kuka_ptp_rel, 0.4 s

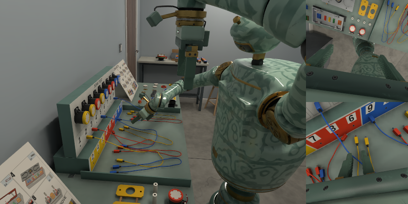R joints 54 56 -70 118 48 -98 115, 517 -309 89, 65 -27 -71, -37 -93 1, 21. L joints 159 43 -112 102 -91 133 -173, 348 220 491, 0 0 -100, 0 -100 0, 110. Torso joints 360. Base. Camera 432 711 620, -1 -93 -38, -100 0 4

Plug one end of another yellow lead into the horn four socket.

R: PTP_REL {A1 1.97, A2 -3.04, A3 -1.92, A4 -12.11, A5 -4.07, A6 11.01, A7 -6.12}
L: PTP_REL {A1 0.08, A2 -0.04, A3 -0.02, A4 -0.08, A5 -0.01, A6 0.09, A7 -0.09}
